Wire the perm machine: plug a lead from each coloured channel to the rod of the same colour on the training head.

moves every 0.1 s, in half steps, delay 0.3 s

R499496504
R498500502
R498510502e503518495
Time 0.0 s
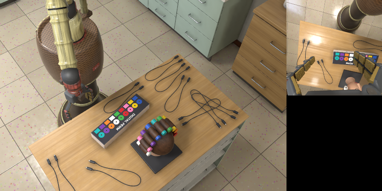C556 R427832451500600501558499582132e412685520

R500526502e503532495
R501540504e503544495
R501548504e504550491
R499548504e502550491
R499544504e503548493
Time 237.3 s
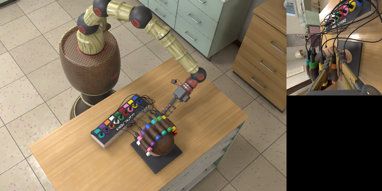C556 R534851456436556447542583537012e501756538

hold
hold
hold
hold
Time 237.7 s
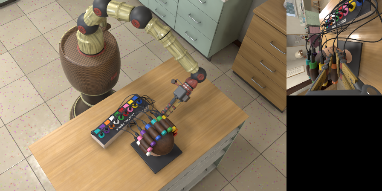C556 R534851456436556447542583536012e502756538

R496494503
R506482521
R516468548504500497500
R517450584512500487500
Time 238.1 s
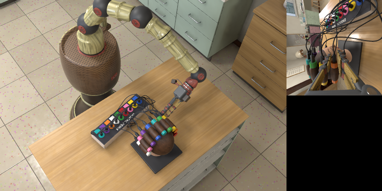C556 R534851456436555447542583536021e501755538

R506440611520500478522
R488436627526500468500
R473442632529500464540
R464448629530502466540
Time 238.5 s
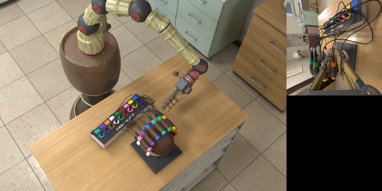C556 R538844468439561449546579540021e500750544

R465452623527502472540e407432555
R473462599519502484540
R479472571509502494540
R489484535504502499540
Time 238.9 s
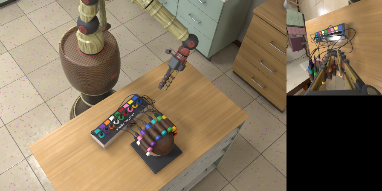C556 R533833494456581462562558553025e481728557

R494494511502502500540
R496498499502502500540
R496496499502502500540
R496496499500500500540
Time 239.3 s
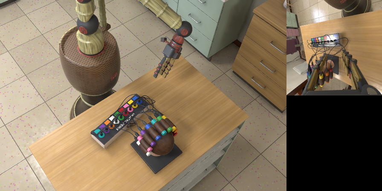C556 R530829507461585466565552556059e470721565

R496496501500500500540
R496498501500500500540
R498498498500500500533
R498498498
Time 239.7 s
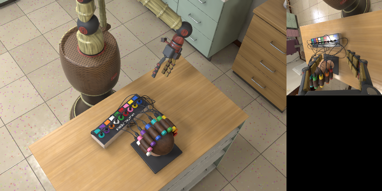C556 R530829507461586466565552556094e470721565

hold
hold
hold
hold
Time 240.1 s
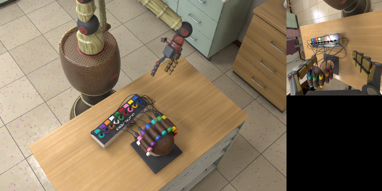C556 R530829507460586467565552556129e470721565

hold
hold
hold
hold
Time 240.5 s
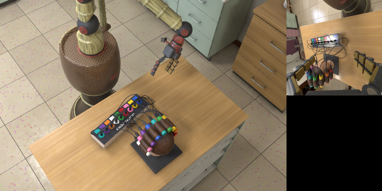C556 R530829507460586466565552556132e470721565

hold
hold
hold
hold
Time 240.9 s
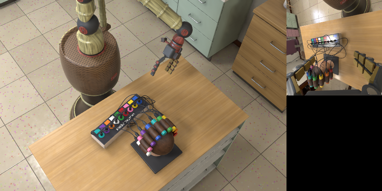C556 R530829507460586466565552556132e470721565

done
